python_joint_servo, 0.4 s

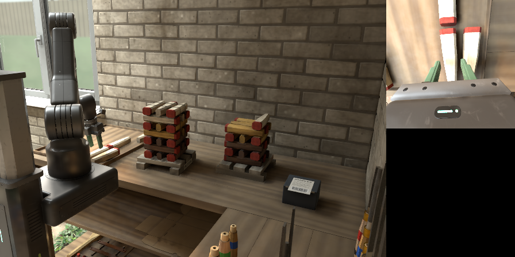R joints -44 50 108 -30 15 70, 442 254 71, 20 1 -98, 6 -100 0, 47. Torso joints 518. Base. Camera -689 -893 625, 84 45 -29, 48 -88 1
arm.servo_j([-0.775, 0.876, 1.884, -0.530, 0.266, 1.220])
arm.gripper.move(0.047)
torso.move(0.518)
base.move(0.000, 0.000, 0.000)

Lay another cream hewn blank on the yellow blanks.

arm.servo_j([-0.750, 0.949, 1.882, -0.691, 0.204, 1.361])
